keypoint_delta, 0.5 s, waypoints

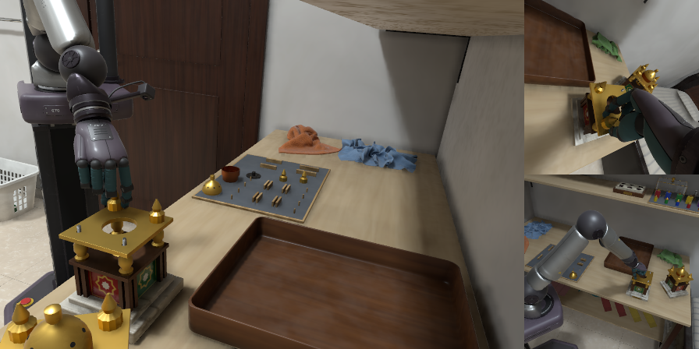R -233 299 589, 0 100 0, 54 0 -84, 1, tips 1 36 124, 28 58 126, 6 45 69, -10 42 62, -22 40 56. Camera 472, 3 37 93, 100 -8 0

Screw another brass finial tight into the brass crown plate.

R500500500502501496497501503t514507497i493491496m500500500r500500500l500500499
